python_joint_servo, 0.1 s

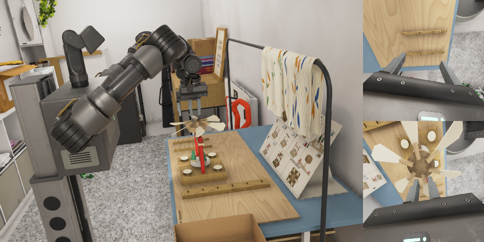R joints 126 -11 -105 81 -67 38 97, 469 94 1019, -1 7 -100, -100 0 1, 22. L joints 132 46 -136 116 -66 20 46, 467 367 931, 0 0 -100, -96 28 0, 88. Torso joints 632. Base. Camera 349 -1137 1407, 5 95 -32, 99 -8 -11
right.servo_j([2.194, -0.196, -1.839, 1.421, -1.177, 0.664, 1.693])
right.gripper.move(0.022)
left.servo_j([2.311, 0.795, -2.369, 2.020, -1.157, 0.351, 0.810])
left.gripper.move(0.088)
torso.move(0.632)
base.move(0.000, 0.000, 0.000)

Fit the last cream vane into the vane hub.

right.servo_j([2.258, -0.095, -1.822, 1.494, -1.218, 0.712, 1.653])
left.servo_j([2.311, 0.791, -2.368, 2.019, -1.157, 0.353, 0.813])
